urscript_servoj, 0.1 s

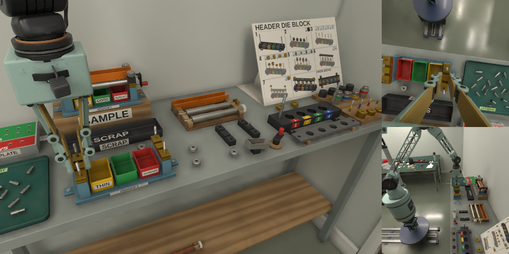R joints -20 40 107 0 34 20, 730 254 89, 0 0 -100, 0 100 0, 21. Torso joints 147. Base. Camera 235 219 472, 75 -36 -56, -42 -91 3
servoj([-0.3487, 0.6951, 1.8652, -0.0034, 0.5861, 0.3558])
rq_move(224)
set_torso([0.147])
set_base([0.000, 0.000, 0.0000])

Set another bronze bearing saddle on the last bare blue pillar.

servoj([-0.3488, 0.6966, 1.8649, -0.0039, 0.5849, 0.3563])
rq_move(203)
